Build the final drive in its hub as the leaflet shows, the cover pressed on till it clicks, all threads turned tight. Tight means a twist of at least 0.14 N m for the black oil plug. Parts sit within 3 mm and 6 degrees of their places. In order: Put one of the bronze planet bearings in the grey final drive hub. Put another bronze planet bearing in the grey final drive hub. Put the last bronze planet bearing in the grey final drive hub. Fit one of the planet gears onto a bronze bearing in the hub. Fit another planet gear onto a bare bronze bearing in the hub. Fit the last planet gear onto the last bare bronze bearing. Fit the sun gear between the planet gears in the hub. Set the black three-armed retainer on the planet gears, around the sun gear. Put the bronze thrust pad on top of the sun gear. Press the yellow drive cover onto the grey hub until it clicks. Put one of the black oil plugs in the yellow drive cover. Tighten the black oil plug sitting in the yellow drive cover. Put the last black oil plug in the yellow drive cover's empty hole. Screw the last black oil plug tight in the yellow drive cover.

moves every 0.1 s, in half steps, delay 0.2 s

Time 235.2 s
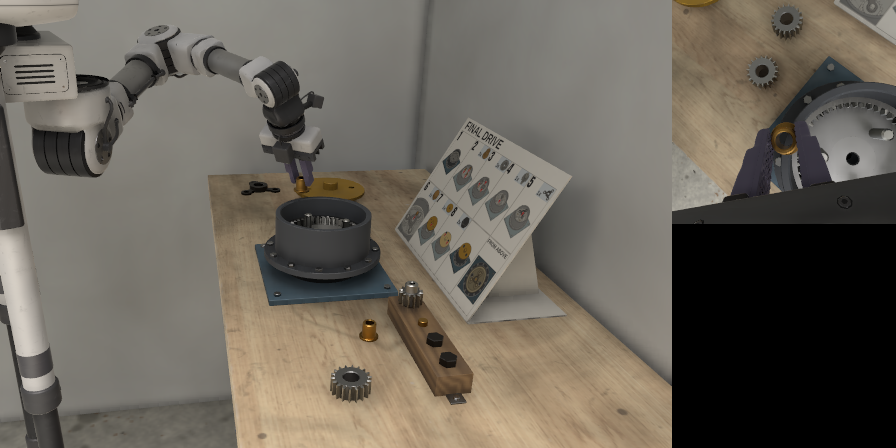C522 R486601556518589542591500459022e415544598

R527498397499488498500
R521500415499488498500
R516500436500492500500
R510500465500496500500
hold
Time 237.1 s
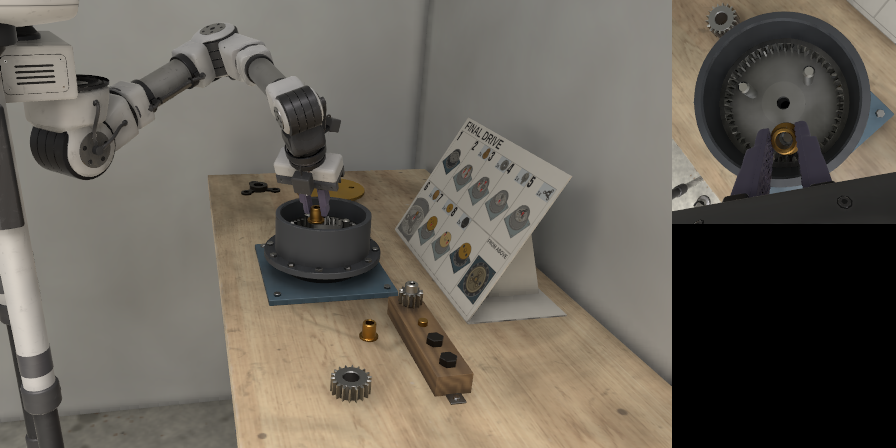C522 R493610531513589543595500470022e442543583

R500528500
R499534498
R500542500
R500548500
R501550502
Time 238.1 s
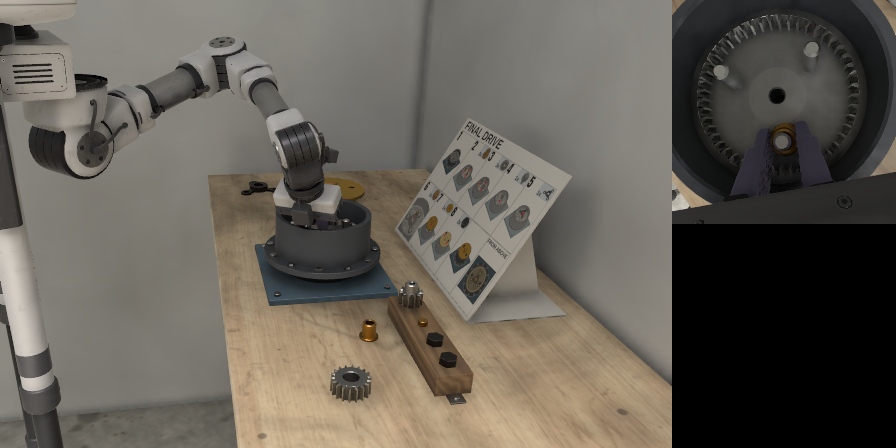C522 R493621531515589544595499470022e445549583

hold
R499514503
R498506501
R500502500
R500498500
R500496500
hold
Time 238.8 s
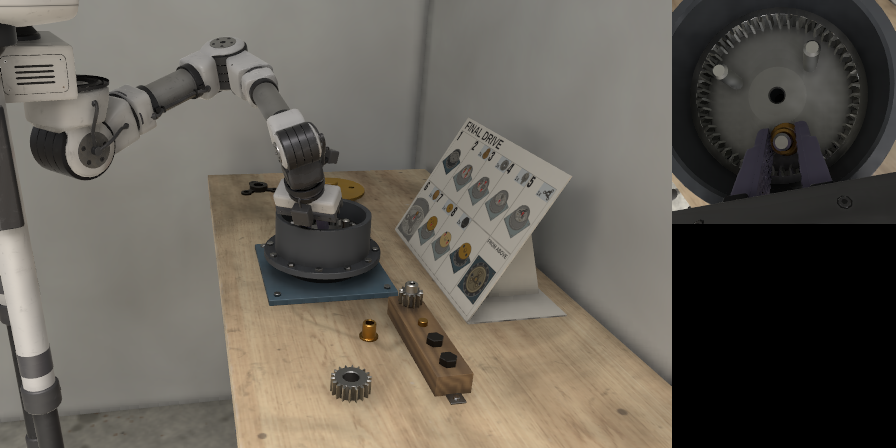C522 R493621531514589543595500470022e445549583

hold
R500498500500500500510
R500500500500500500509
hold
hold
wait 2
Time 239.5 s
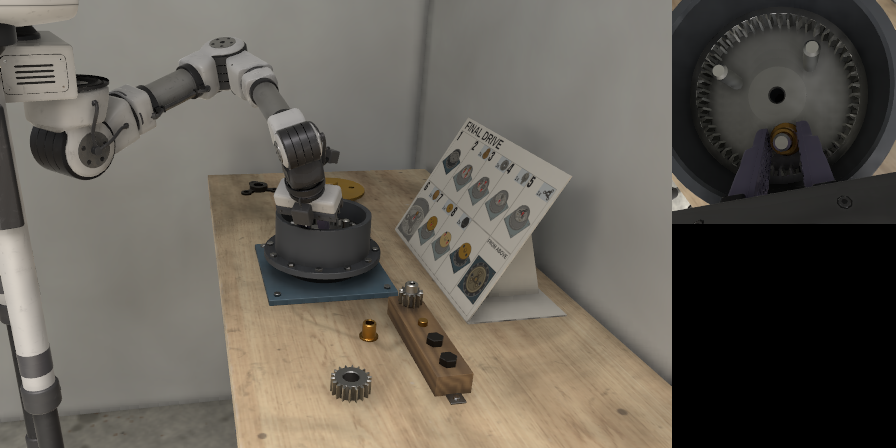C522 R493621531514589543595500470031e445549584

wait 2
R500484500
R500466500
R500446500
R501436497500502500500e488478500
R507436484500508500500
R515448466500518500512
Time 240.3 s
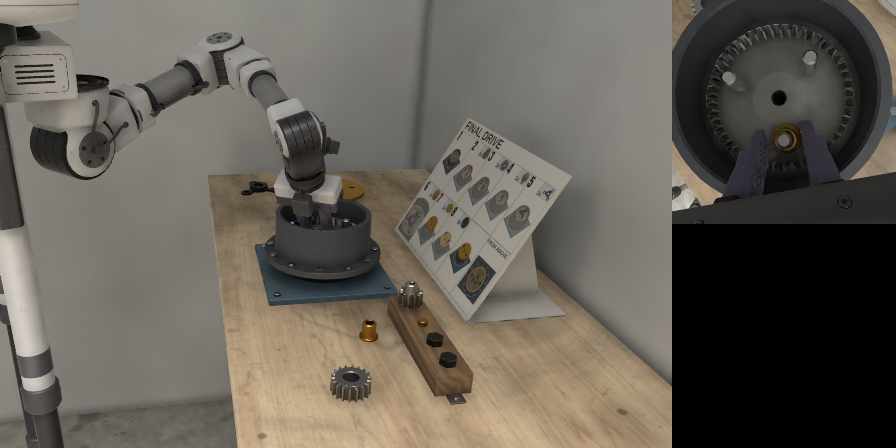C522 R493613531514589543595500470031e442545584

R526470444500528500500
R534490430500536500500
R537506424500540500500
R537514424500542500500
R535524425500542500500
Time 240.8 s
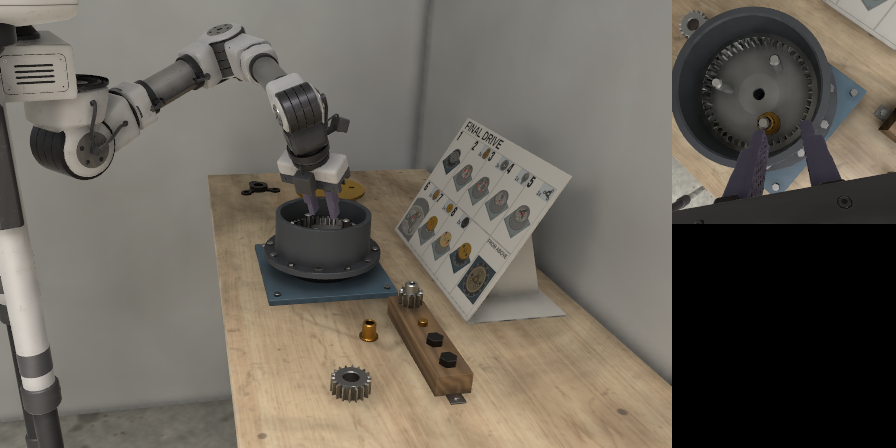C522 R499604520522589539587500450038e449543577

R533534428500542500500
R532542431500542500500
R531546434499542498500
R530548432499540498500
R529550433500540500500
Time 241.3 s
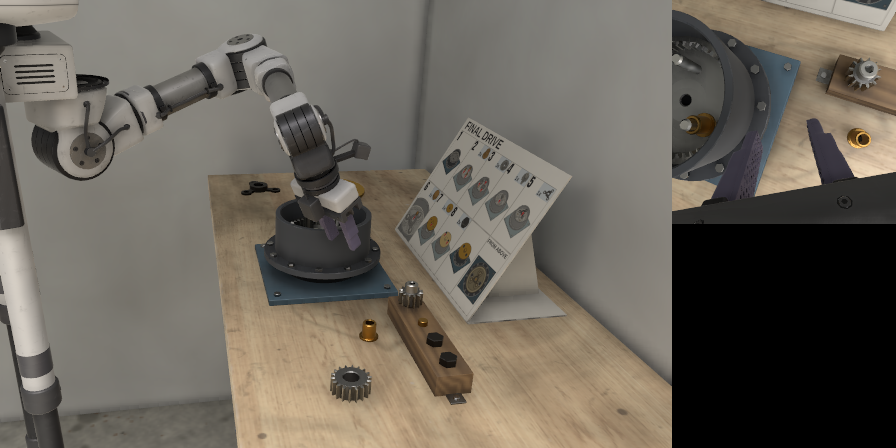C522 R508612502534589529564501423043e459548568

R529550433500542500500
R528548436499540498500
R522540446499534498500
R516530459500526500500
R510516478
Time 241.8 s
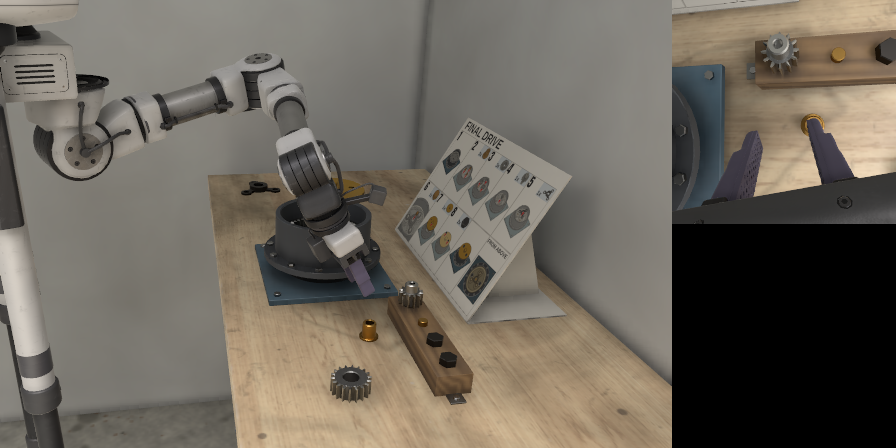C522 R515624485543589516534500406043e467555560

hold
hold
hold
hold
R505522502
R511544503
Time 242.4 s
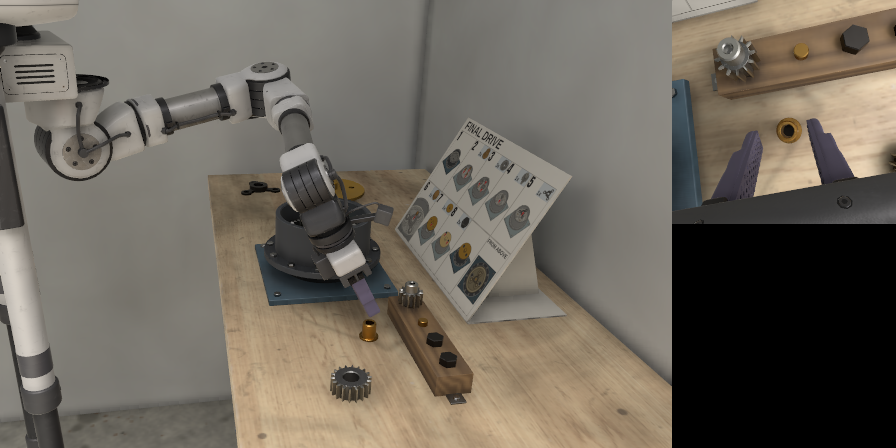C522 R517627481544589512526500403043e468557559

R511554503
R508544502500500500469
R503528501
hold
R500502500
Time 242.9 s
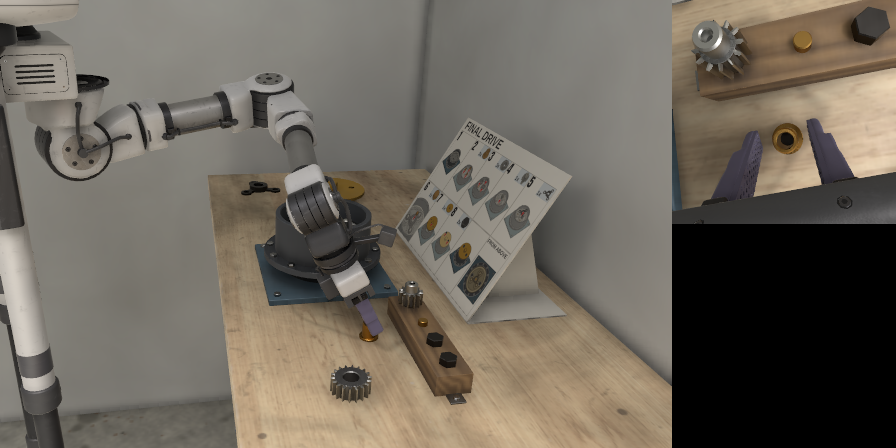C522 R519637482544589512526501403040e469562558

hold
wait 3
R500492500
R498480501500502500500
R495456512500508500500
R488434528500514500500
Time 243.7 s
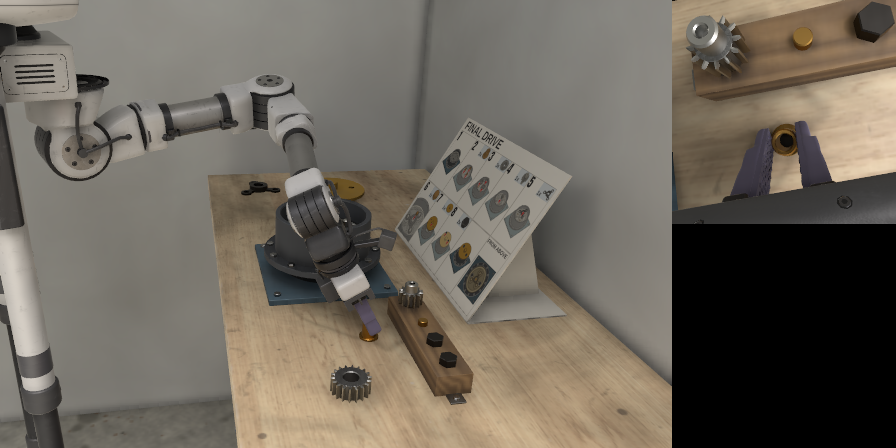C522 R519637482544589512526500403022e469562559

R482424549500526500500
R472428564500534500500
R470432572498538501500
R469432575498538501500
R471432574500540500500
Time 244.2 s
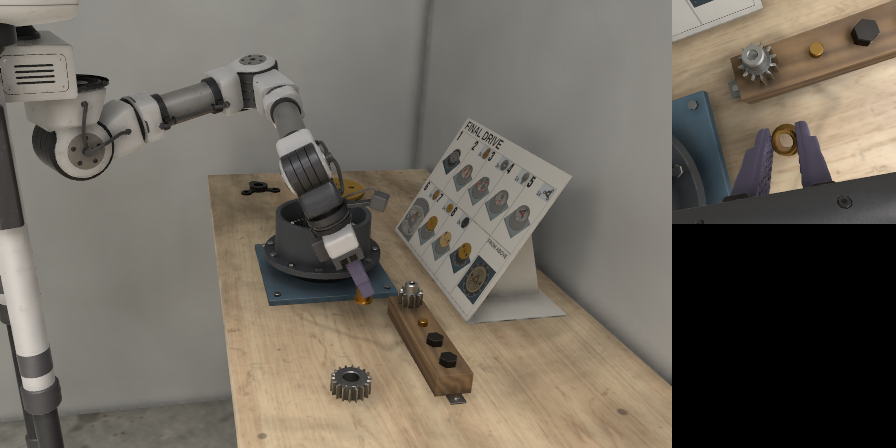C522 R514621492545589503506500400022e454552576

R469432575500540500500
R468434573500540500500
R467440576501540502500
R466460582501540502500
R462484591500540500500
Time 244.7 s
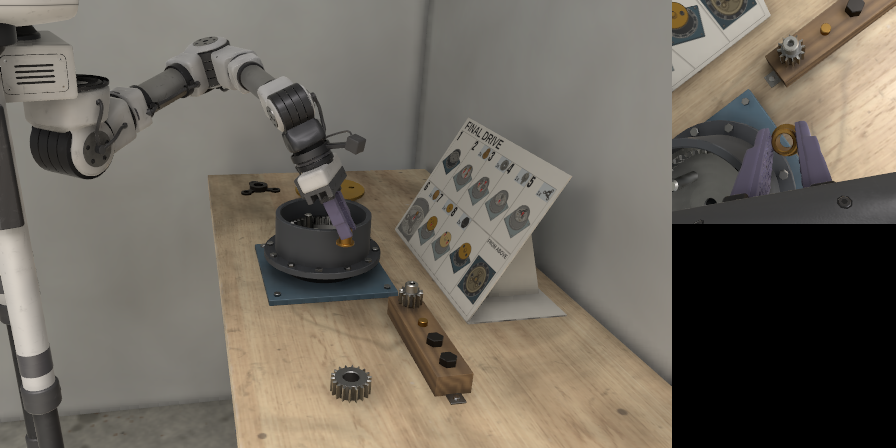C522 R505602512543589486469500405022e428550594

R459502594500540500500e398564547
R459508597500540500500e402570537
R459512594501538502500e412566527
R460512592501538502500
R466510577500532500500
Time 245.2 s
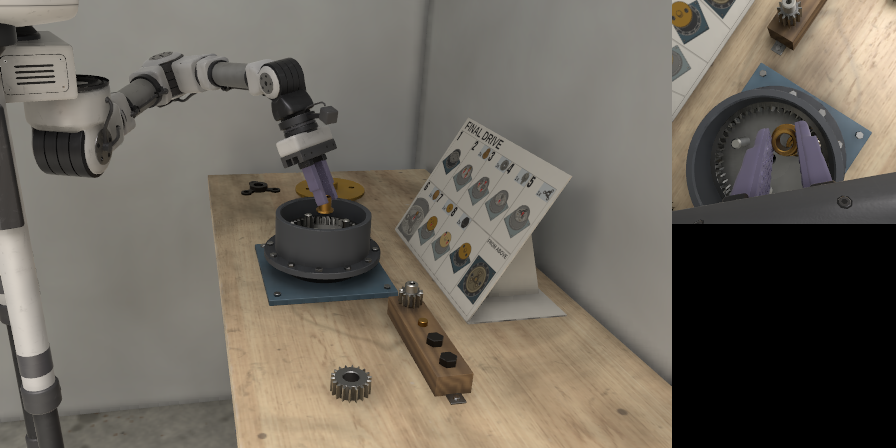C522 R496601533537589473442500419022e403565605

R475506558500524500500
R486504531500514500500
hold
hold
hold
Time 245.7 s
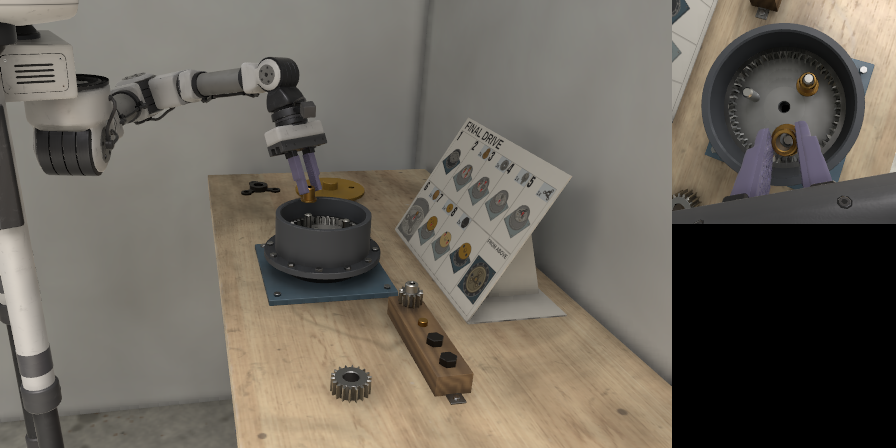C522 R490603548531589466426500433022e393572607

hold
R501518502502500499500
R501532502501500497500
R500536500
R500526500
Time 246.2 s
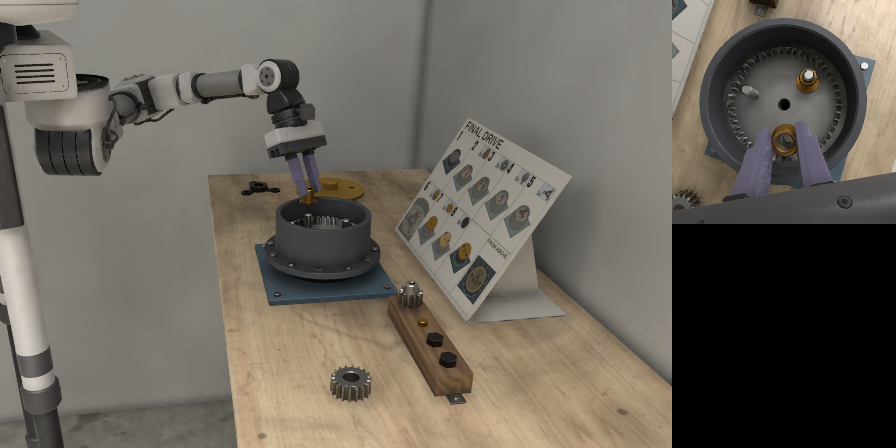C522 R490606548531589466426501433022e393574607

R500522500
R502522499
R500528500
R500534500
R500544500
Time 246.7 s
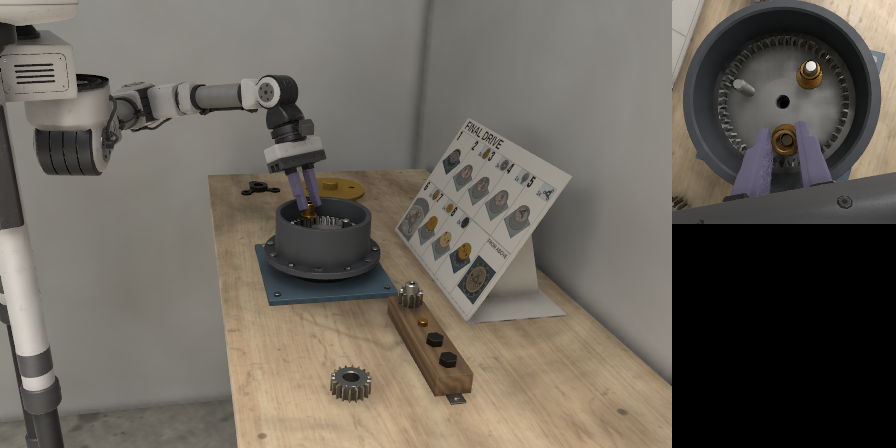C522 R490612548532588466426501433022e392577607

R500552500
R502558499
R502556496
R502544496
hold
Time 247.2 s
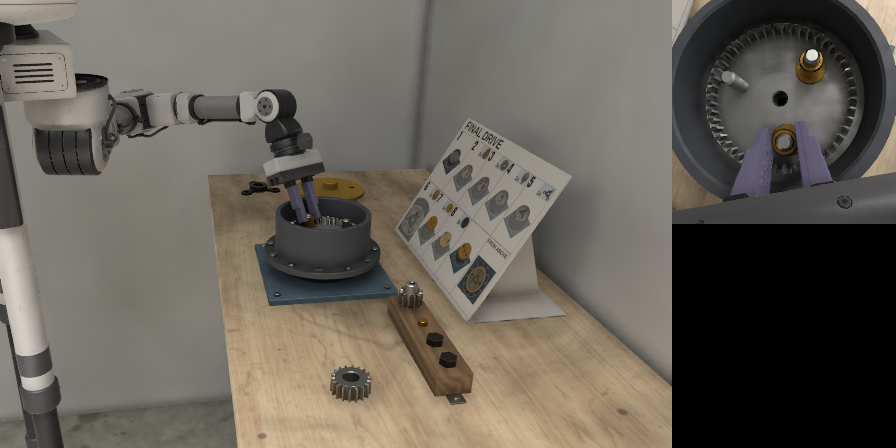C522 R490619548533588466426501432022e391581606

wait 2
R502514499
R500508500
R500502500
R500498500
R500496500
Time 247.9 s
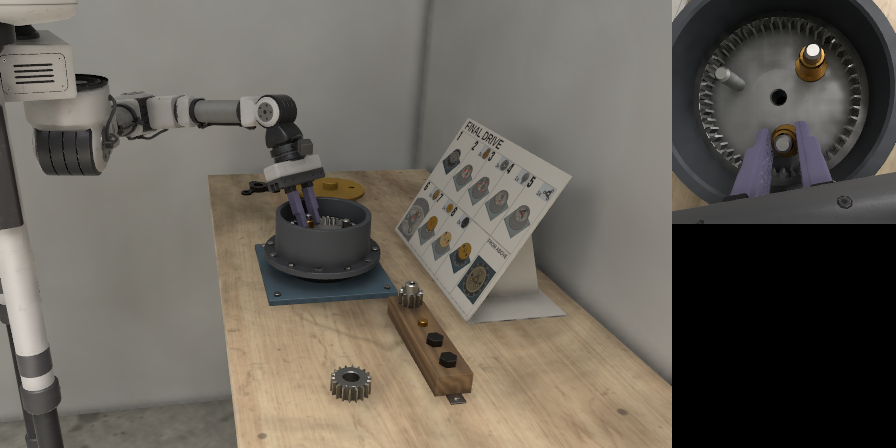C522 R490620548533588466426501432022e391582606

hold
hold
R500498500500500500510
R500500500500500500509
hold
hold
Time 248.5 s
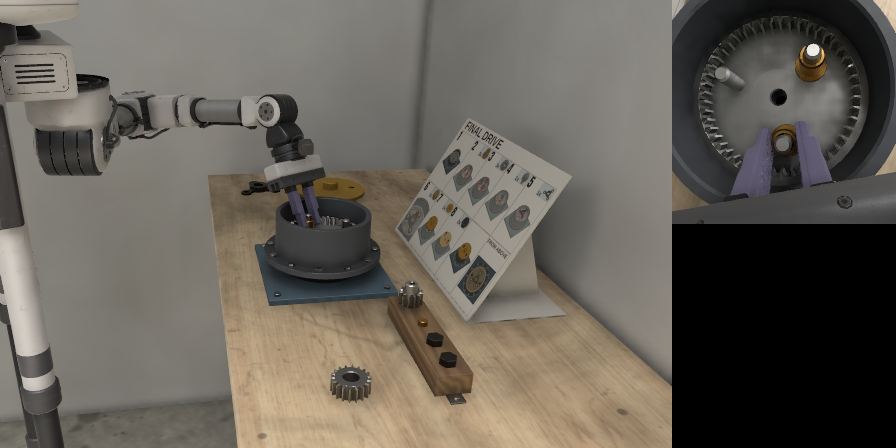C522 R490620548532589466426501432022e391581606

hold
R498502501
hold
hold
hold
R500484500
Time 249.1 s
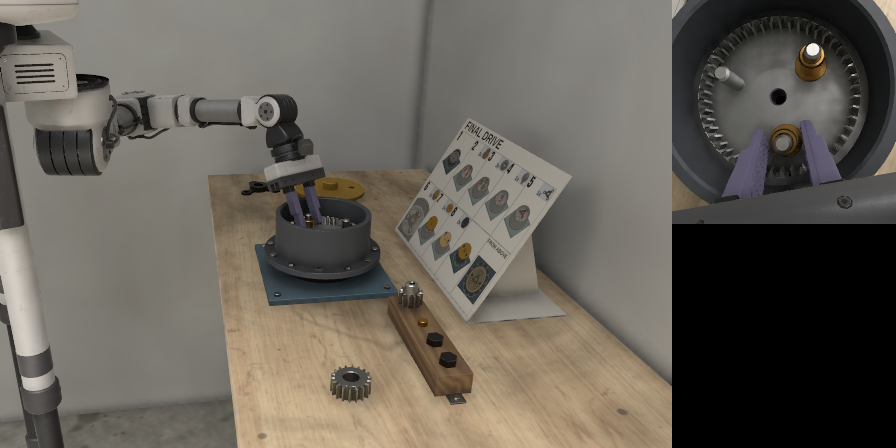C522 R490620548532589466426501432031e391581606

R500468500
R500446500
R504436502
R516430516500492500500
R530438533499484498512
R551460558498474497500
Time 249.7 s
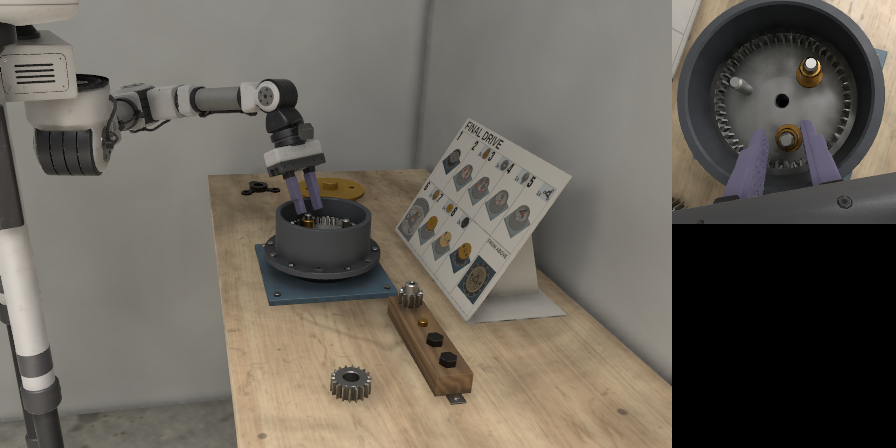C522 R490609549532589466426501432031e392574607

R567486577495466496500
R576510586495460496500
R576524586497460495500
R576532586499460494500
R575534588499460494500
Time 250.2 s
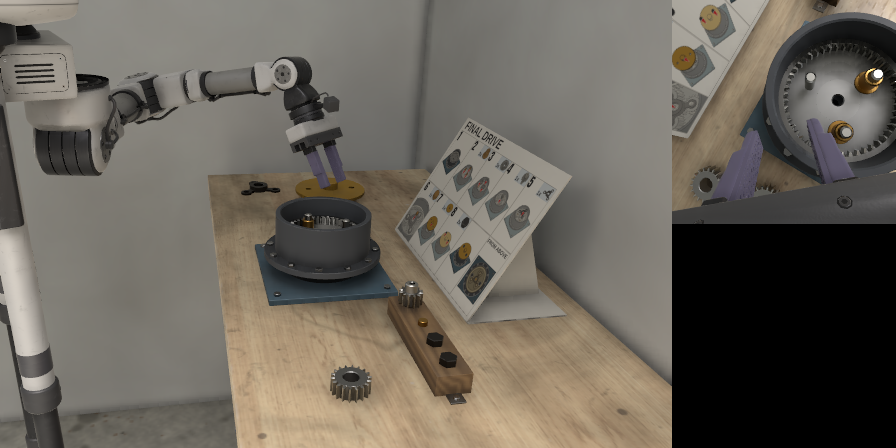C522 R504604565542587474447500415043e397572606

R575534588499458494500
R574536589499458494500
R574534589499460494500
R574534589499460494500
R574534589501460493500
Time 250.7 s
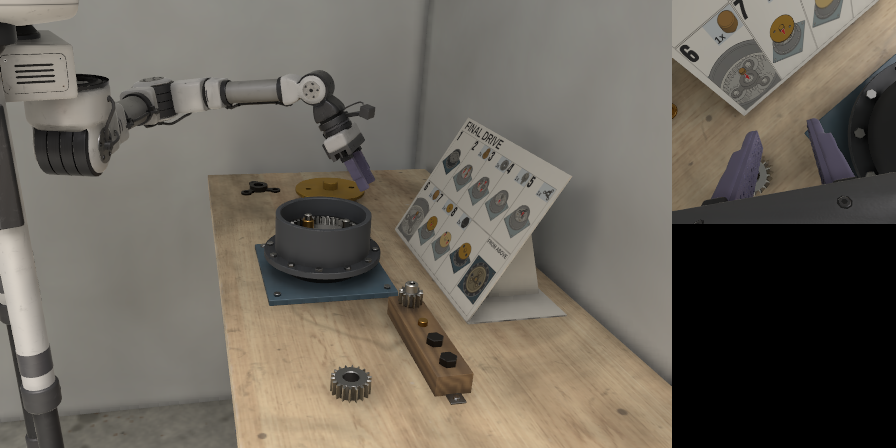C522 R523612587552584489479500402043e405574605

R573534588501458493500
R574534589502458492500
R574532589502460492500
R573532588503460494500
R569532585502460495500
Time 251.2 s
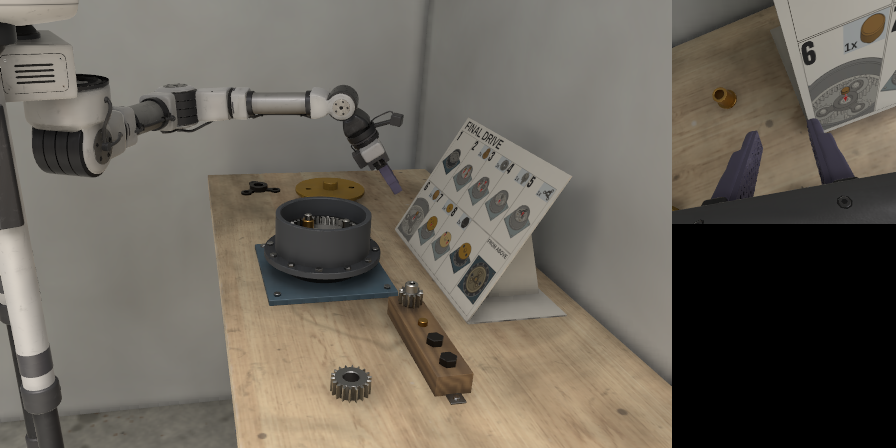C522 R541620609558581507513500401043e419577602

R558528570502466495500
R542522554502476496500
R522512531503486498500
R509504511
hold
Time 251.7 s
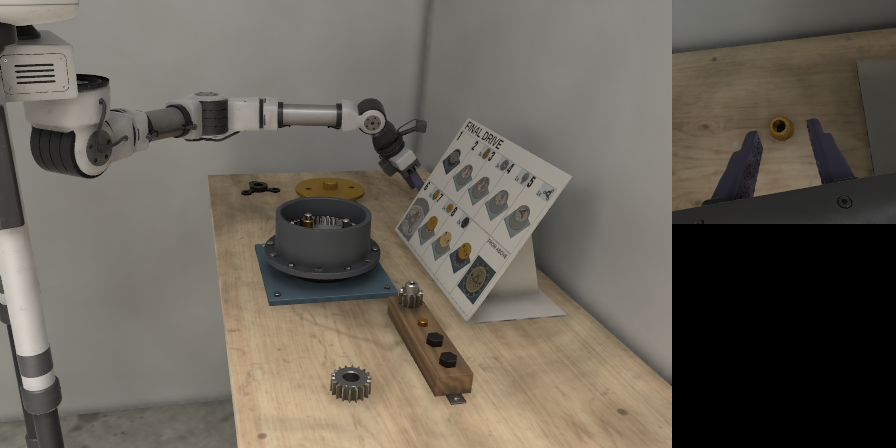C522 R555626627556579523539499408043e434579595

hold
hold
R506516503
R511530507
R513540506
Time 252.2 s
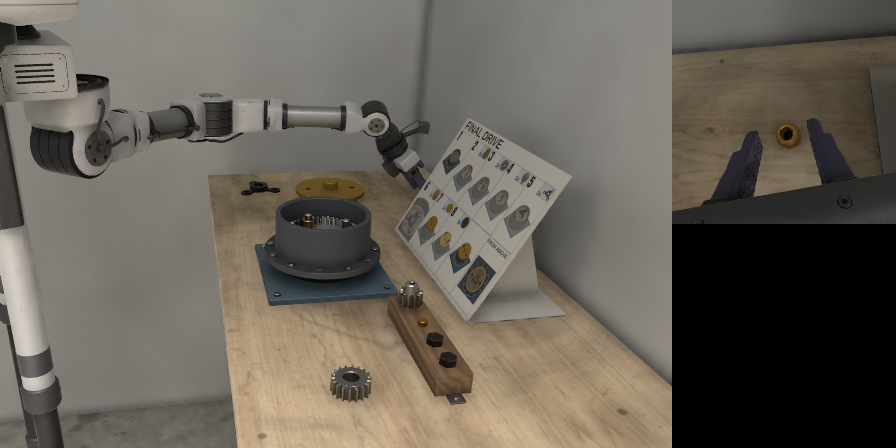C522 R555627627556579525540500409043e434579595

R509536504
R505532502
R504526502500500500469
R503518501
R502510499
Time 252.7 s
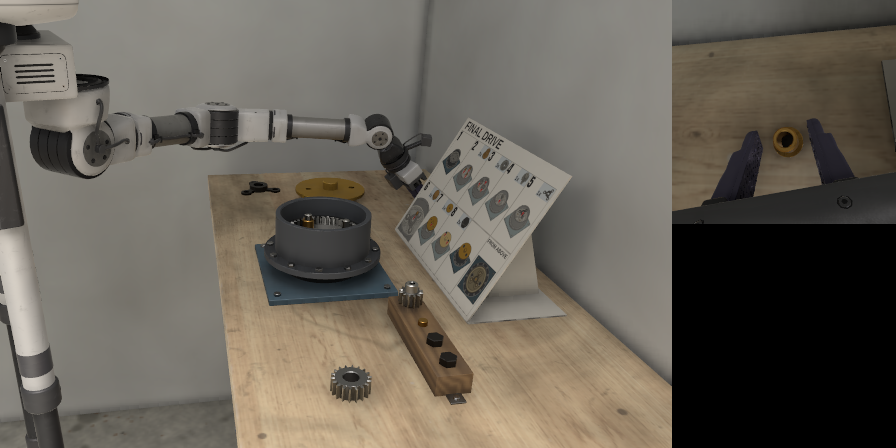C522 R558636629556579525540500409043e438583593

hold
R500500500
hold
hold
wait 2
R500492500
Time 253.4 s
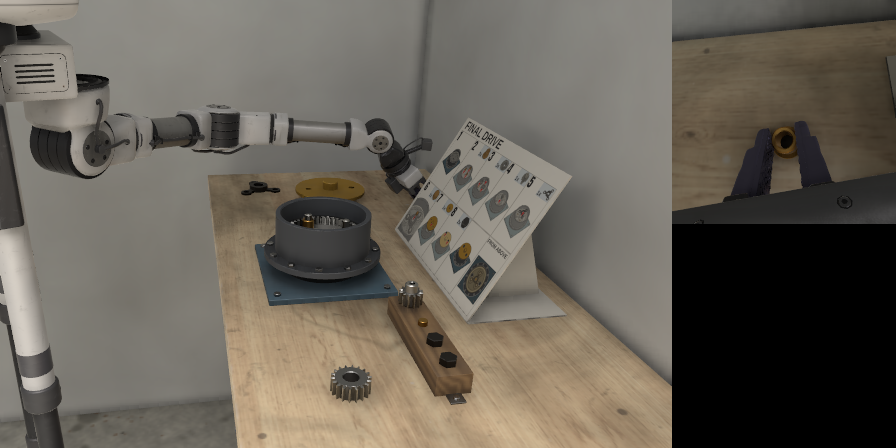C522 R558637629556579525540500409022e438584592

R498480497
R491452484
R481430467499502498500
R468418447500504500500
R458422430500506500500
R452426419500508500500e444466527
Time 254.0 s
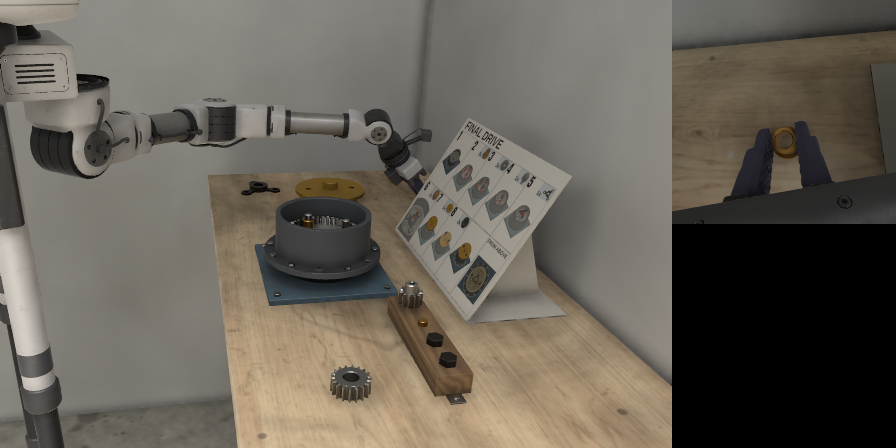C522 R555627624557579524540500408022e432578596

R451428418
R450434416498506501500
R451436413498508501500
R447448406498508501500
R445456403500506500500
